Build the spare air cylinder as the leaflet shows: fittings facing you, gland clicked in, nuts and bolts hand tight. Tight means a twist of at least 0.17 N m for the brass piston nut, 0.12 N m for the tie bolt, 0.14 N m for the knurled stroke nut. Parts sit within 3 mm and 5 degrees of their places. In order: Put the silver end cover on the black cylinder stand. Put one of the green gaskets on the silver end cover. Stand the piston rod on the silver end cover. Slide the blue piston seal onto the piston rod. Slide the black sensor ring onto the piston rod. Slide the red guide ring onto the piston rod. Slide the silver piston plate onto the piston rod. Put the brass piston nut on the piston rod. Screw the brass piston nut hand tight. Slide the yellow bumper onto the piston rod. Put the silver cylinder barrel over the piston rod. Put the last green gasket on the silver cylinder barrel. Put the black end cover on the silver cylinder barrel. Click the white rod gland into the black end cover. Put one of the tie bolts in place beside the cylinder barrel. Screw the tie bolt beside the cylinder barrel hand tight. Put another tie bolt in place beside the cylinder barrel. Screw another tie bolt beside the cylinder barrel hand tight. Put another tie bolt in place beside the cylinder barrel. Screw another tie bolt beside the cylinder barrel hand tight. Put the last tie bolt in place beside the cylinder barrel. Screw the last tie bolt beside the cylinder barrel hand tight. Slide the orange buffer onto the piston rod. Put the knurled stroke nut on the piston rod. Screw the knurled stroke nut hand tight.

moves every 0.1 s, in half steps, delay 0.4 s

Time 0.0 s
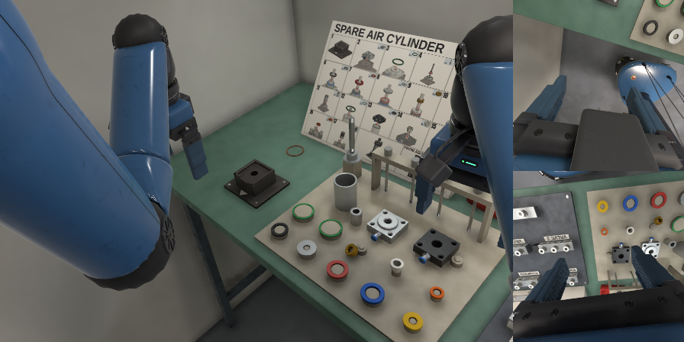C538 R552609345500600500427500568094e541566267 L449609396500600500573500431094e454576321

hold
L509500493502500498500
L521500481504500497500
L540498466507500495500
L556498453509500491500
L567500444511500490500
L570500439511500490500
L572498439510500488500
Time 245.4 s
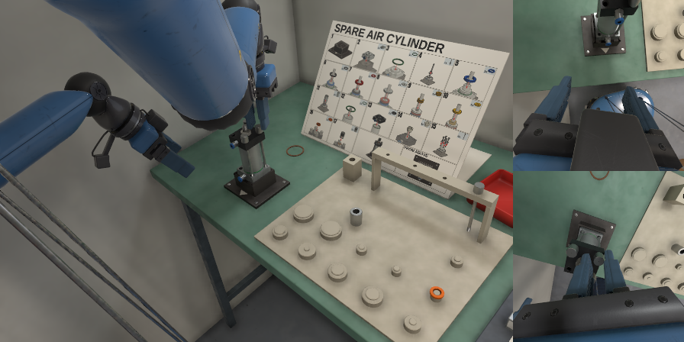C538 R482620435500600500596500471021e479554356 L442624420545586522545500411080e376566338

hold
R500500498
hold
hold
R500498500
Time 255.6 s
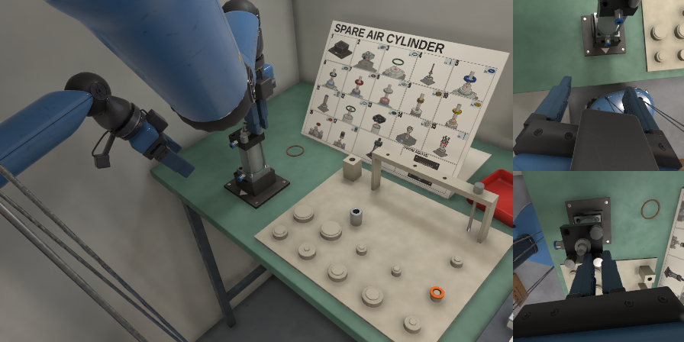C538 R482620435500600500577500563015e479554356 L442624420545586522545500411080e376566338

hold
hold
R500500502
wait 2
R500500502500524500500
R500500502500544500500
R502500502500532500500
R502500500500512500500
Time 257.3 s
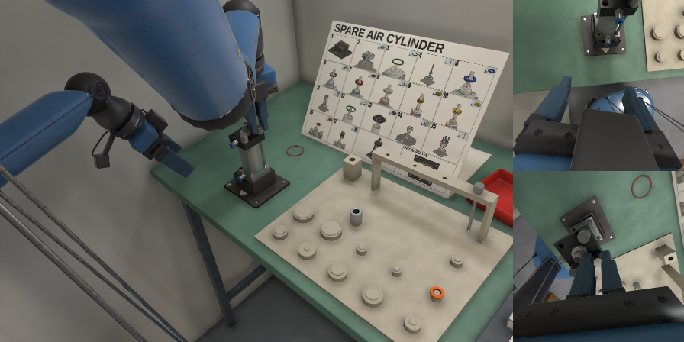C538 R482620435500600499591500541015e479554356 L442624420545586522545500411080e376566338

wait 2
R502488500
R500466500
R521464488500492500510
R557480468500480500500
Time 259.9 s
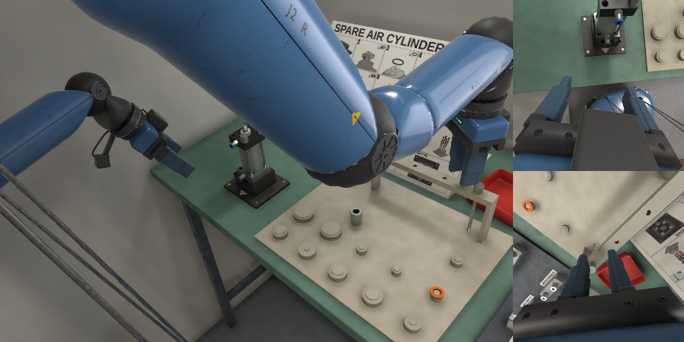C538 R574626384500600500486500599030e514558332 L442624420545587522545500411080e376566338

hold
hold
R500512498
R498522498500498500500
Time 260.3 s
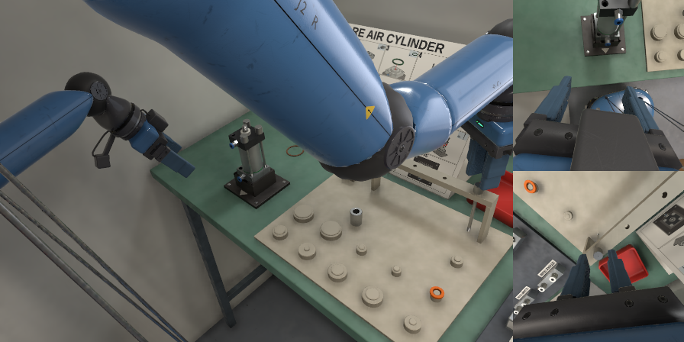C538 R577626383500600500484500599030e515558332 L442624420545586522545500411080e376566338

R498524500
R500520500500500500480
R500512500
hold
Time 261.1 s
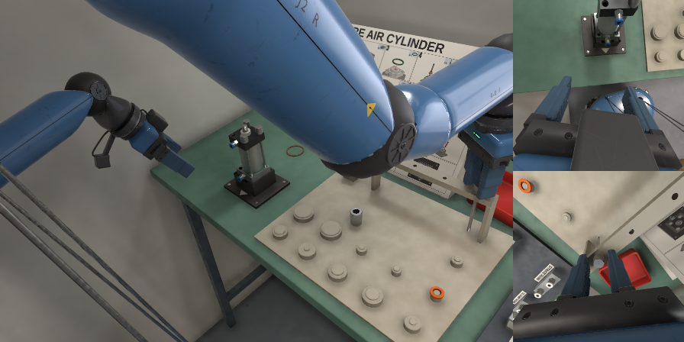C538 R577631383500600500483500599025e516557332 L442624420545587522545500411080e376566338

R500478500500500500494
R500456500
R498440500
R500430500
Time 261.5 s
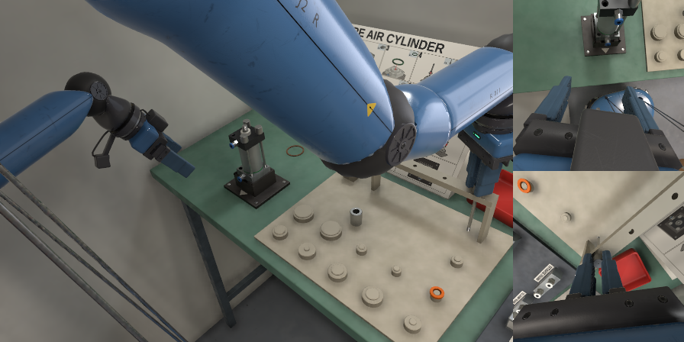C538 R577631382500600500483500599015e516558332 L442624420545587522545500411080e376566338

R500426500
R500426500
R500426500
R496426502498498500500
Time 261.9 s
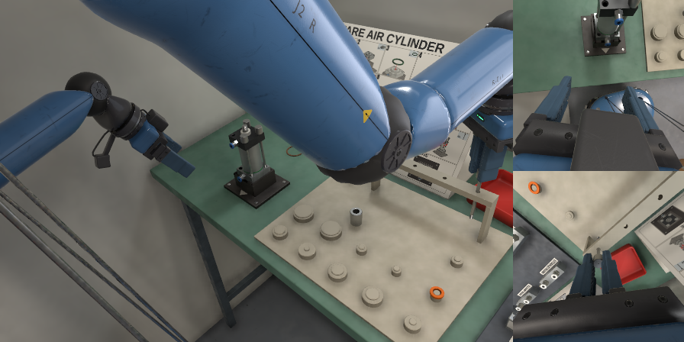C538 R577619383500600500483500599015e515559331 L442624420545587522545500411080e376566338

R475436516498484500500
R453448531500466502500
R440468540500446502500
R436486546500432500500
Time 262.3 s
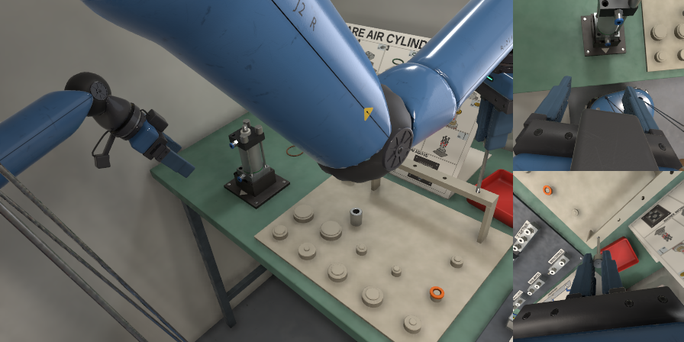C538 R576602383501600500483500599015e515558332 L442624420545587522545500411080e376566338

R436494548500424500500
R438494548500422500500
R440494548500424500500
R438494546500424500500
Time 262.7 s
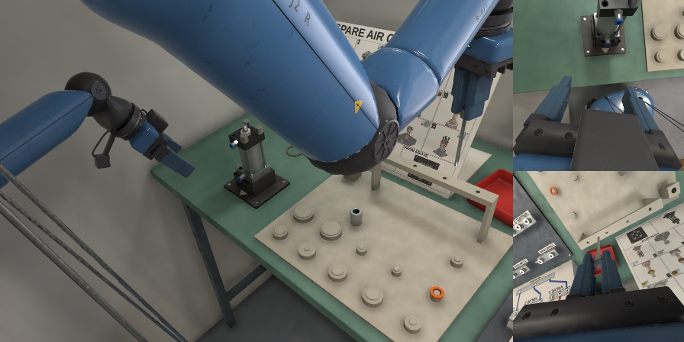C538 R564595391500600500448500585015e511558336 L442624420545587522545500411080e376566338

R436492544500422500500
R436492542500422502500
R436492542500424502500
R436492542500424500500
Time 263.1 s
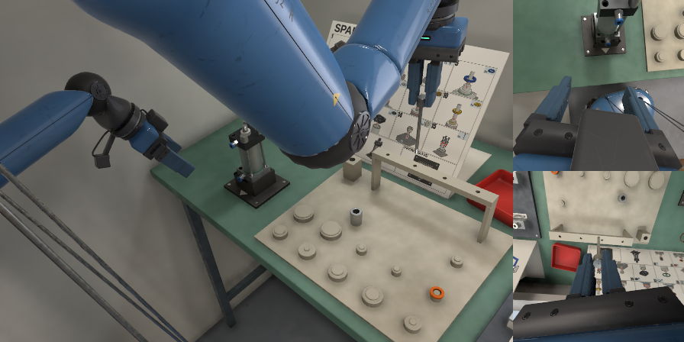C538 R551594402501600500409501542015e506558340 L442624420545587522545500411080e376566338

R436494540500422500500
R433494539500422500500
R433494537500424500500
R433492537500424502500
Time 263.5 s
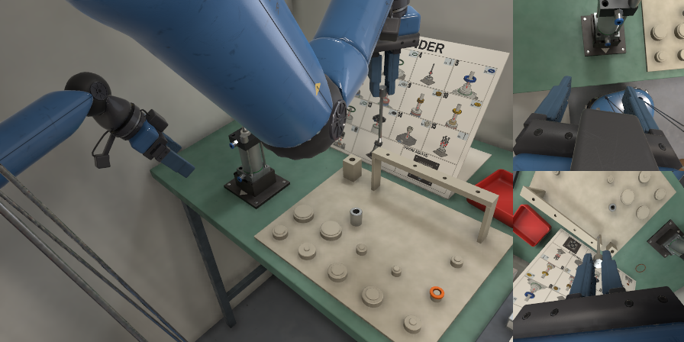C538 R539592410500600500400500491015e502558343 L442624420545587522545500411080e376566338

R433492535500422502500
R433492535502422500500
R433494533502424500500
R433494533500424500500
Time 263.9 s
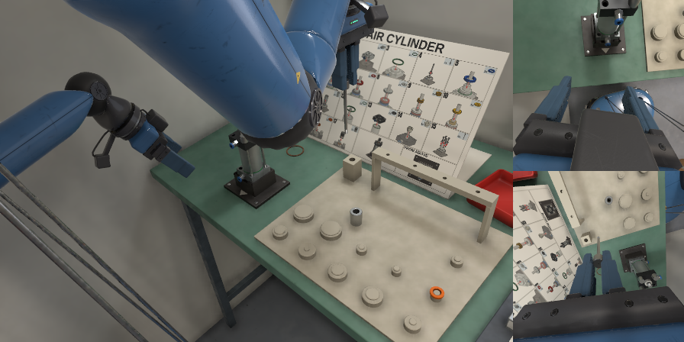C538 R522591420500600500427500431015e495557349 L442624420545587522545500411080e376566338

R431492531500422500500
R431492531500422500500
R430494529500424502500
R430492529500424502500
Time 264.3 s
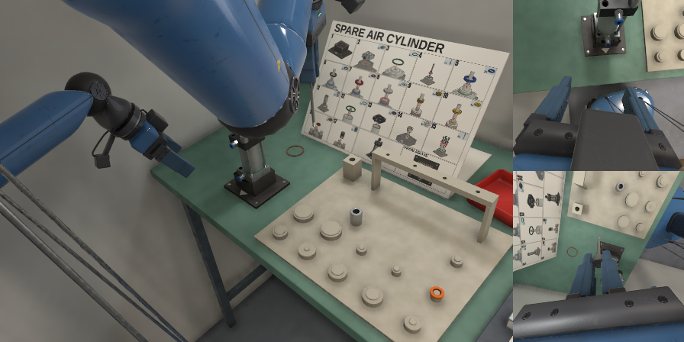C538 R509590427500600500471500404015e491555352 L442624420545587522545500411080e376566338

R430492527500422500500
R430494525500422500500
R430494523502424502500
R431498519502424502500
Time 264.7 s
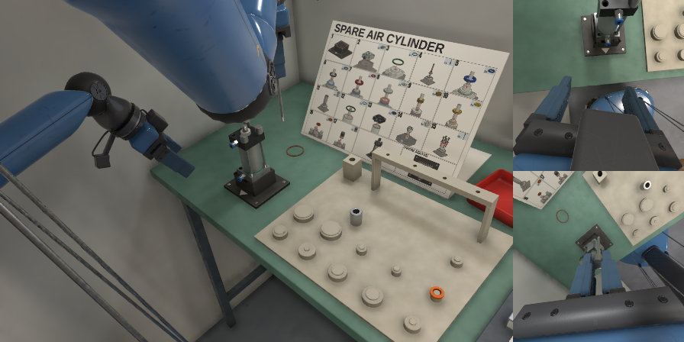C538 R492588434500600500536500407015e483552358 L442624420545587522545500411080e376566338

R436510506500426500500
R445524493500432500500
R464530483500450500500
R480526480500468500500
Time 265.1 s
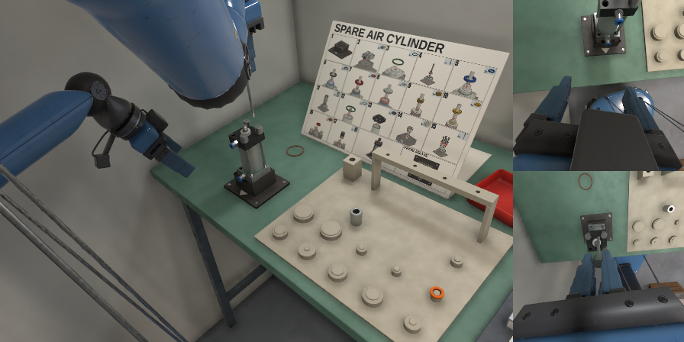C538 R479587439500600500578500437015e478549361 L442624420545587522545500411080e376566338

R491516487500482502500
hold
hold
hold
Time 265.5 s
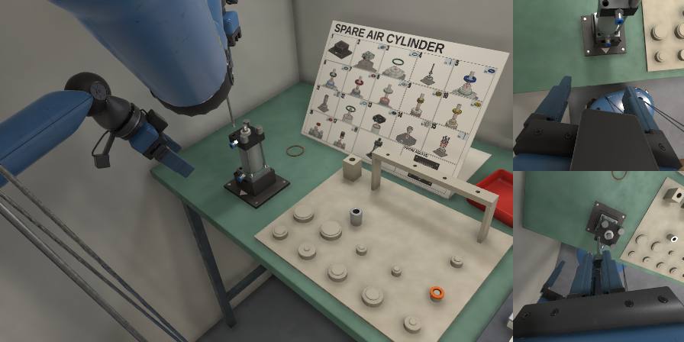C538 R468593437500600500598500479015e472551359 L442624420545586522545500411080e376566338

R502508500500502498500
R502516500
R500518500
R500516500
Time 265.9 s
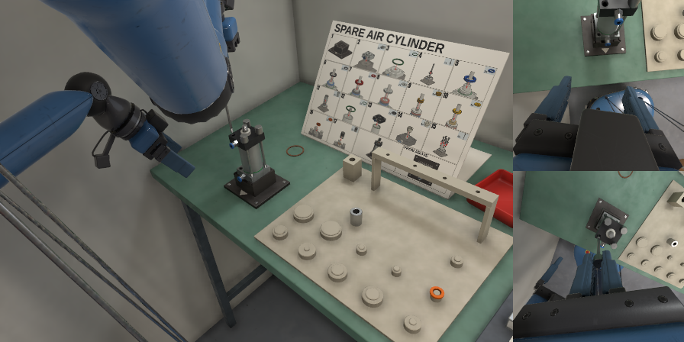C538 R468594437499600500598501482015e473552359 L442624420545587522545500411080e376566338

R500510500
R500504500
hold
hold
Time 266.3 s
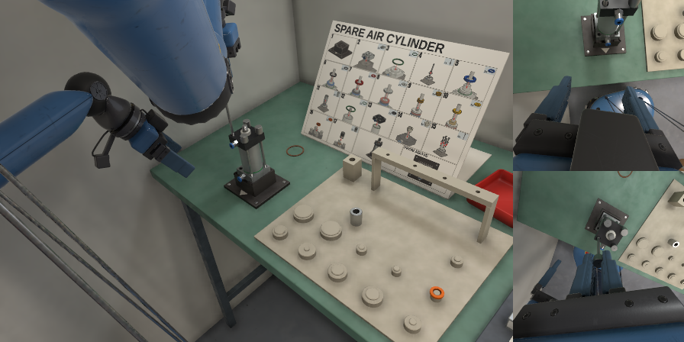C538 R468597437500600500598500481015e472552358 L442624420545586522545500411080e376566338

R500516498
R500538498
R500560500
R502574500
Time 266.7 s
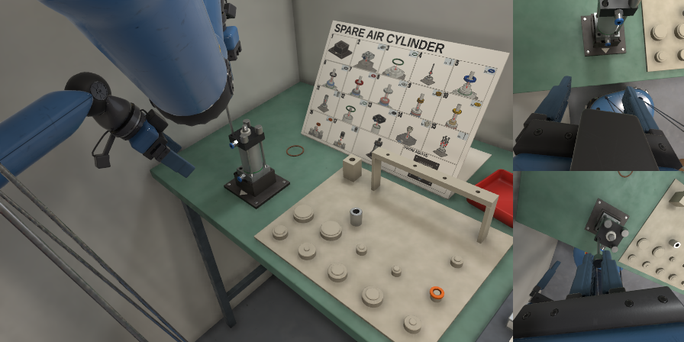C538 R468598437500600500598500481015e472552358 L442624420545587522545500411080e376566338

R502570500
R500554500
R500536500502502498500
R500522500
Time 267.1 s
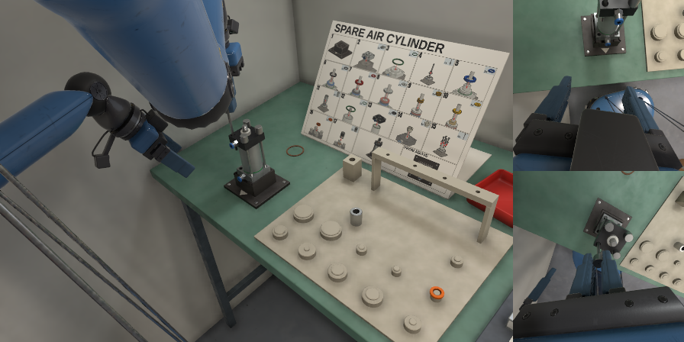C538 R468610437500600499598500481015e473553357 L442624420545587522545500411080e376566338

R502510500
hold
hold
hold
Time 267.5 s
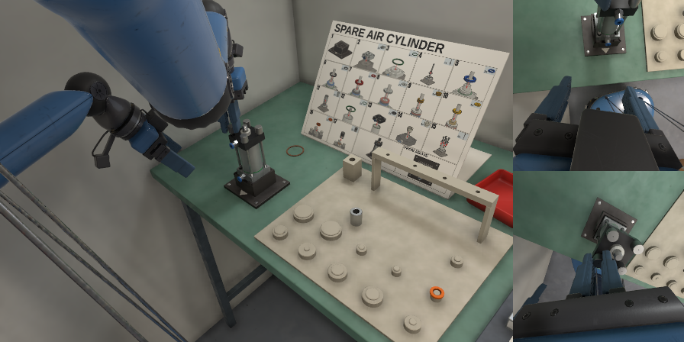C538 R468619437501600500598499480015e472553357 L442624420545586522545500411080e376566338

R500502500500546500500
R500502500500594500500
R500502500500614500500
R500502500500616500500
R500502500500614500500
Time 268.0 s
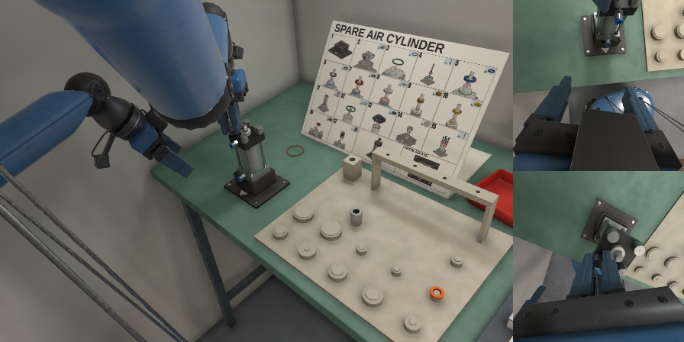C538 R468619437501600500597499476015e472553357 L441624420545586522545500411080e376566338

R500502500500614500500
R502502500500616500500
R502502502500616500500
R502502502500616500500
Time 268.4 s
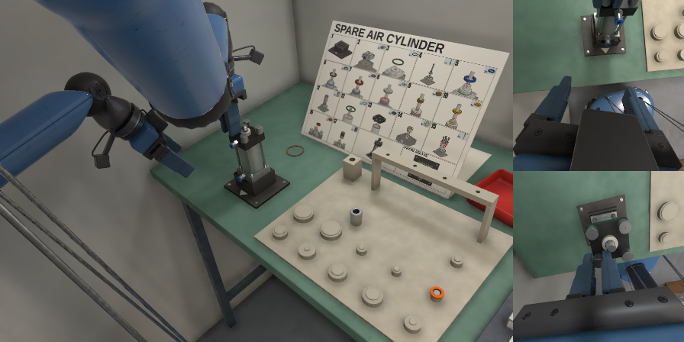C538 R468620437500600500547500412015e472553357 L442624420545586522545500411080e376566338

R502502502500616500500
R502502500500614500500
R502502500500614500500
R502502500500616500500
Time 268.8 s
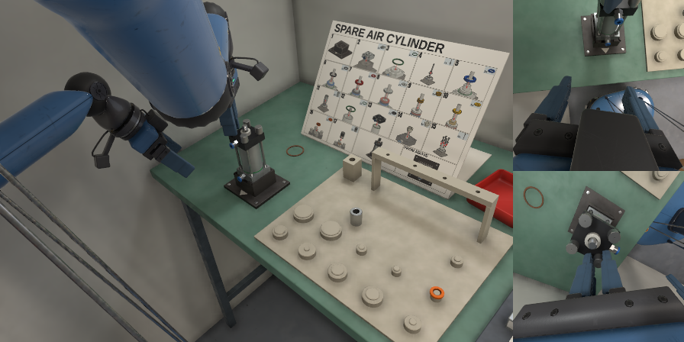C538 R468620437500600499474499403015e473553358 L442624420545586522545500411080e376566338

R502502500500616500500
R502502500500616500500
R502502500500616500500
R502502500500614500500
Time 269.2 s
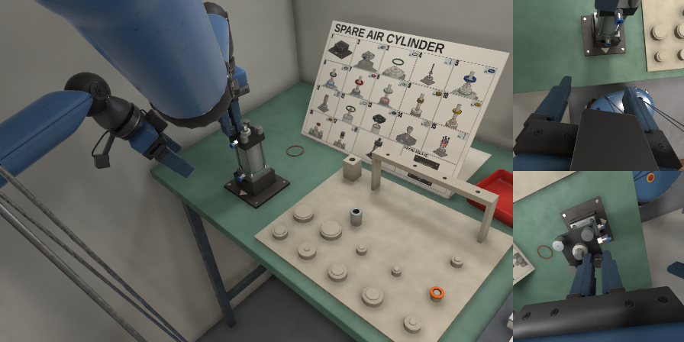C538 R468620437499600500406499467015e473553357 L442624420545586522545500411080e376566338

R502502500500614500500
R502502500500614500500
R502504500500614500500
R502504500500614500500
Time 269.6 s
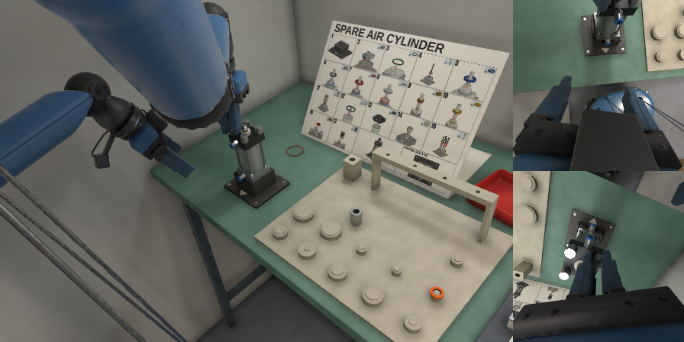C538 R468620437500600500414499551015e473553357 L442624420545586522545500411080e376566338

R500504500500614500500
R500504500500616500500
R500504500500608500514
R502504500500566500506
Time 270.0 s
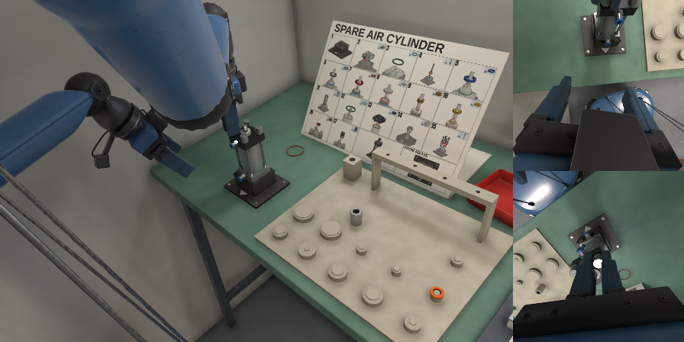C538 R468620437500600501483499598015e473553357 L441624420545586522545500411080e376566338

R502504500500522500500
R500502500500504500500
R500504502
hold
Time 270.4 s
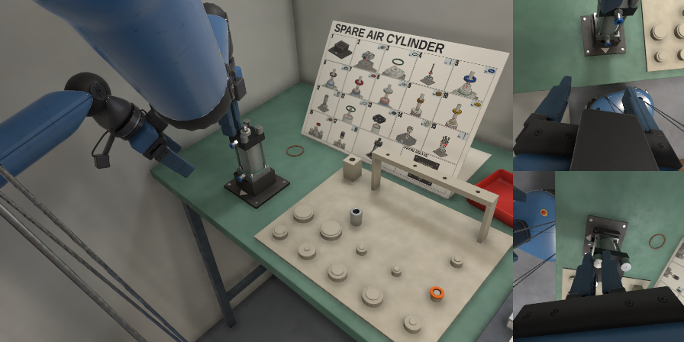C538 R468620437500600501558499581015e473553357 L442624420545586522545500411080e376566338

R500500500500496502500
R500490500500480500500
R500480502500458500500
R498482502500426500500
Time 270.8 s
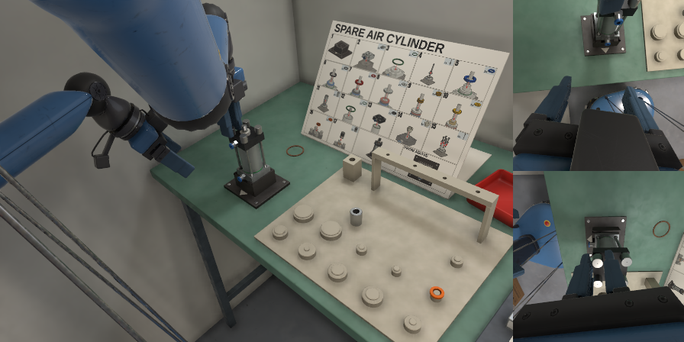C538 R468620436501600500562499578020e472553357 L442624420545586522545500411080e376566338

R500492500500398500500
R500496498500386500500
R500498498500384500500
R500500500500384500500
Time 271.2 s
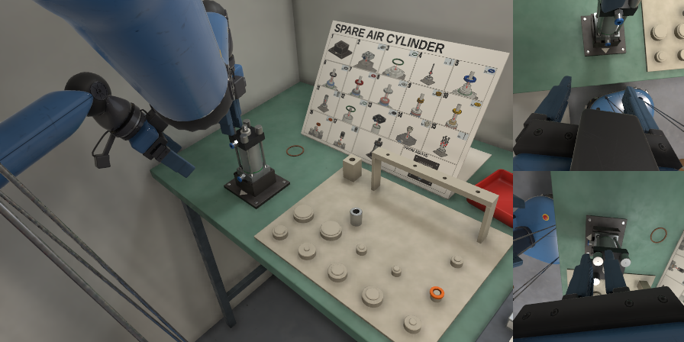C538 R468617437500600500542500591021e473553357 L442624420545587522545500411080e376566338

R500500500500384500500
R500500500500384500500
R500500500498384500500
R500500500498384500500
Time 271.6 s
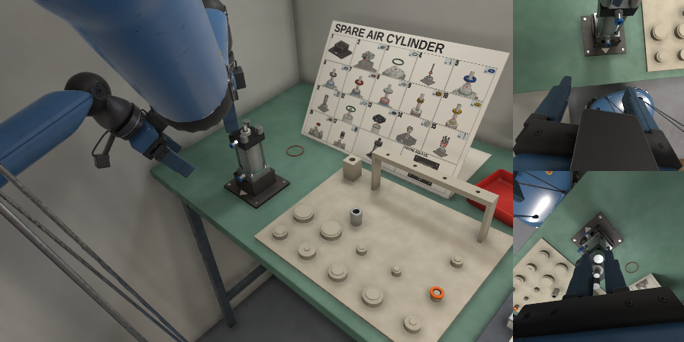C538 R468617437500600501459499591021e473553356 L442624420545586522545500411080e376566338

R500498500500386500500
R500500500500384500500
R500500500500384500500
R500500500500384500500
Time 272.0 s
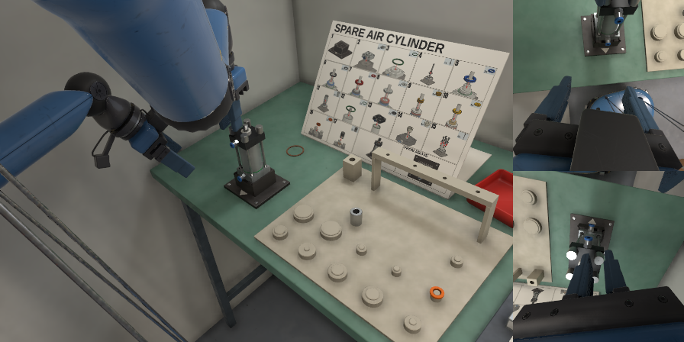C538 R468617437500600500404500527021e473553357 L442624420545586522545500411080e376566338

R500500500500384500500
R500500500500384500500
R500500500500384500500
R500500500500384500500
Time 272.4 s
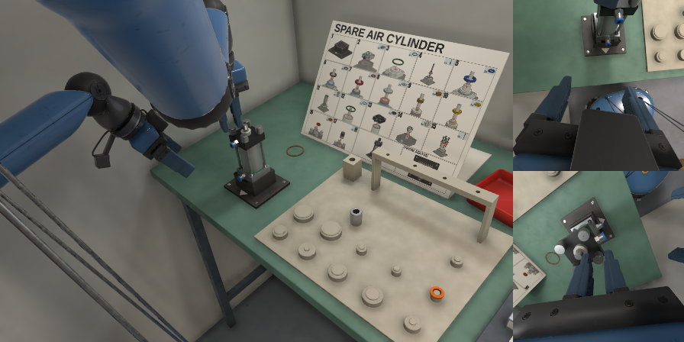C538 R468617436500600499418499443021e473553357 L442624420545587522545500411080e376566338

R500500500500386500500
R500498500500384500500
R500498498500384500500
R500500500500384500500
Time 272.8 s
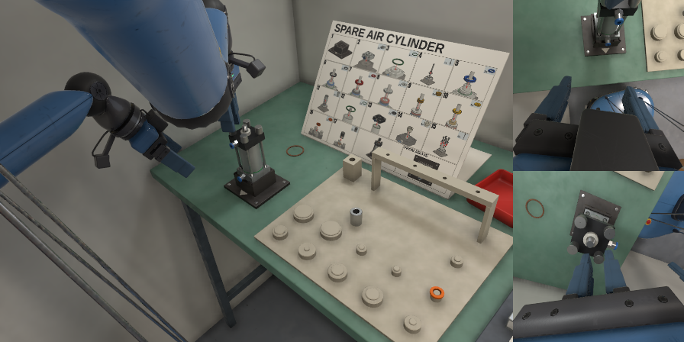C538 R468617437500600499492499400021e472553357 L442624420545587522545500411080e376566338

R500504500500390500500
R500512502500414500500
R502520502500442502490
R502512502500472502500
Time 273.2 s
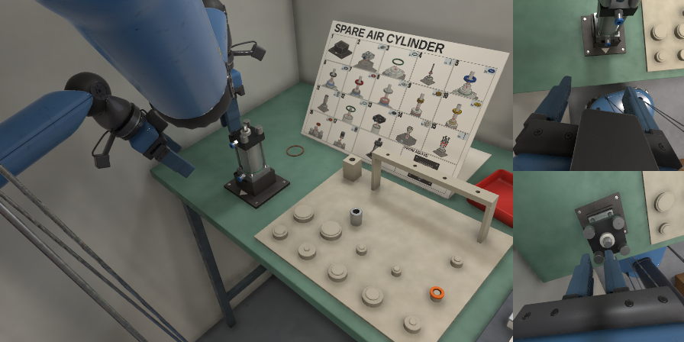C538 R468617436501600500571499430021e472553357 L442624420545586522545500411080e376566338

R500504500500492500500
hold
hold
hold
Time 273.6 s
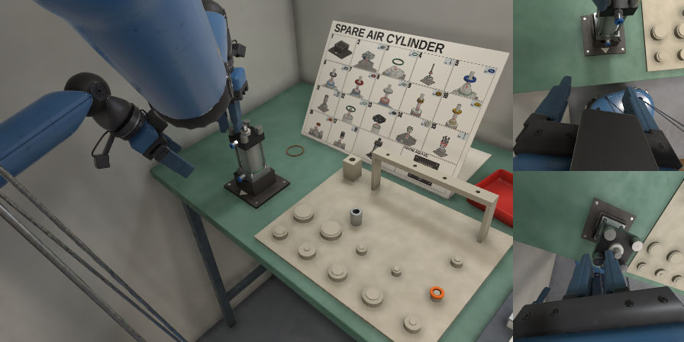C538 R468619437500600500598500479021e473553357 L442624420545586522545500411080e376566338

R500498498500508500500
R500498500500548500495
R500498500500590500500
R500498498500610500500
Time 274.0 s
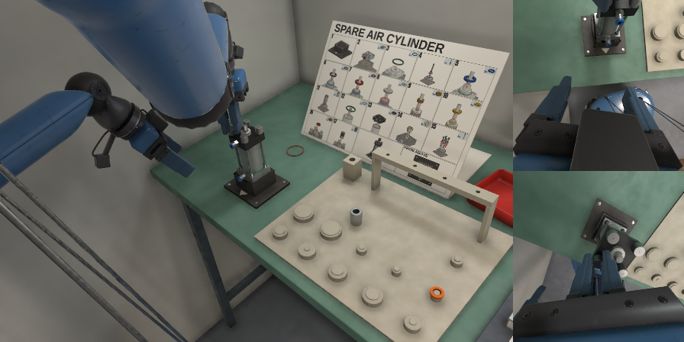C538 R468619437501600500598499481015e472553357 L442624420545587522545500411080e376566338

R500498498500614500500
R500498500500614500500
R500498500500614500500
R500498500500612500500
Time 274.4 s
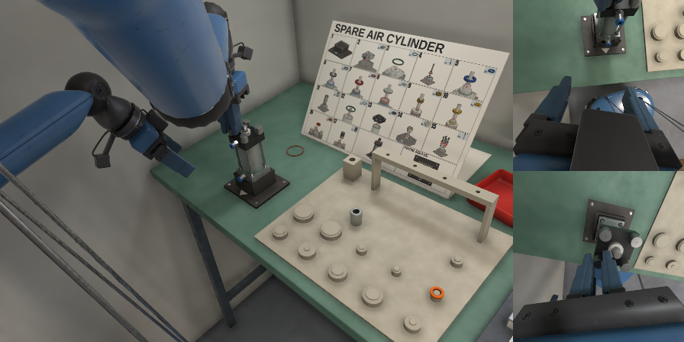C538 R468620437500600500579499439015e472553357 L442624420545587522545500411080e376566338

R500498500500614500500
R498498500500614500500
R498498502500614500500
R500498502500614500500
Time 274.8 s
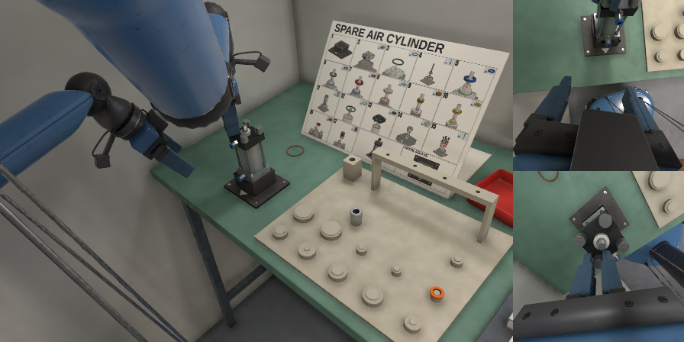C538 R468620436500600499505499400015e473553357 L442624420545587522545500411080e376566338

R500498502500614500500
R500500502500614500500
R500500502500614500500
R500500502500614500500
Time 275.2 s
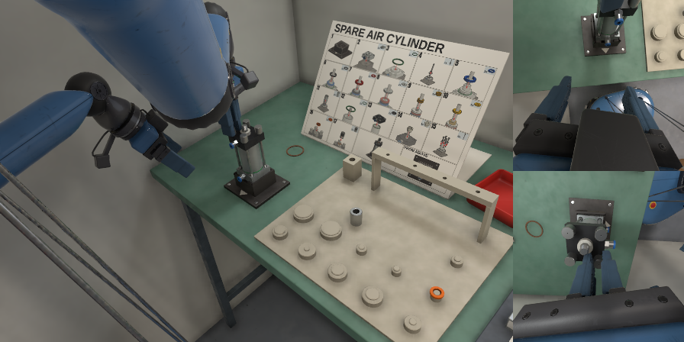C538 R468620436500600499427499431015e473553357 L442624420545587522545500411080e376566338

R500500502500614500500
R500500502500614498500
R502500502500614498500
R502500502502612500500
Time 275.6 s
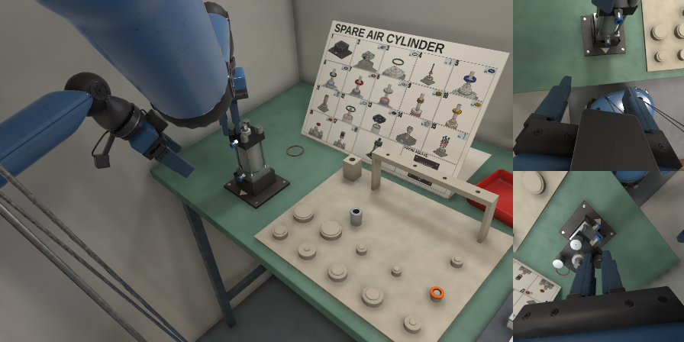C538 R468619436499600499401499511015e473553357 L442624420545586522545500411080e376566338

R502500500502614500500
R502500500500614500500
R502500500500614500500
R502500500500614500500
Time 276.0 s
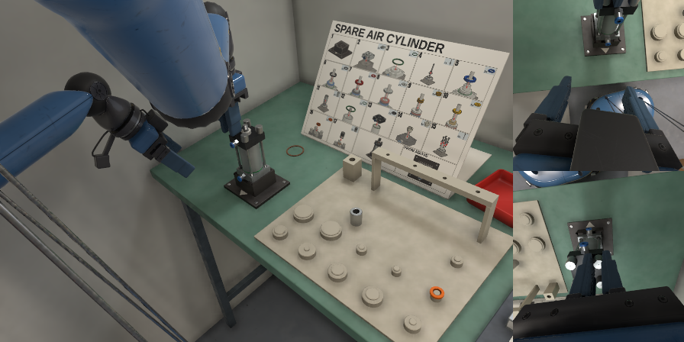C538 R468619437499600500444500583015e473553357 L442624420545586522545500411080e376566338

R502500500500606500514
R502500500500566500506
R502500500500524500500
hold
